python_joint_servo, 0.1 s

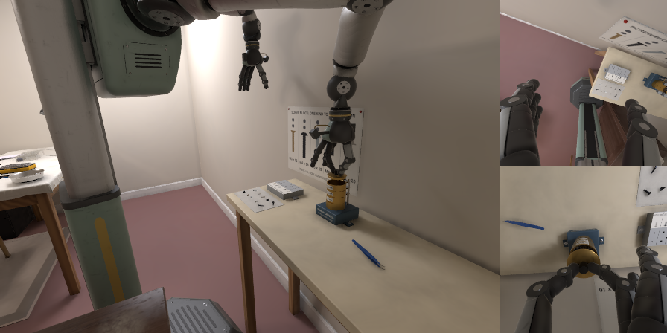R joints 79 61 -97 101 -75 -8 54, 480 -361 160, 0 0 -100, 25 97 0, 10, tips 0 -15 145, 23 84 142, 0 13 146, -23 78 145. L joints 127 17 -121 90 -71 35 -111, 568 108 426, 0 0 -100, 0 -100 0, 126, tips 0 76 145, 23 -74 147, 0 -74 147, -23 -74 147. Torso joints 824. Base. Camera -140 -724 385, 59 75 -29, 77 -63 -6
right.servo_j([1.384, 1.064, -1.692, 1.768, -1.309, -0.147, 0.940])
right.gripper.move(0.010)
right.move_thumb(0.000, -0.015, 0.145)
right.move_index(0.023, 0.084, 0.142)
right.move_middle(0.000, 0.013, 0.146)
right.move_ring(-0.023, 0.078, 0.145)
left.servo_j([2.216, 0.297, -2.119, 1.564, -1.244, 0.613, -1.945])
left.gripper.move(0.126)
left.move_thumb(0.000, 0.076, 0.145)
left.move_index(0.023, -0.074, 0.147)
left.move_middle(0.000, -0.074, 0.147)
left.move_ring(-0.023, -0.074, 0.147)
torso.move(0.824)
base.move(0.000, 0.000, 0.000)

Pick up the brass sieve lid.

right.servo_j([1.381, 1.065, -1.693, 1.771, -1.305, -0.154, 0.941])
right.gripper.move(0.000)
right.move_thumb(0.000, -0.006, 0.141)
right.move_index(0.023, 0.081, 0.144)
right.move_middle(0.000, -0.002, 0.140)
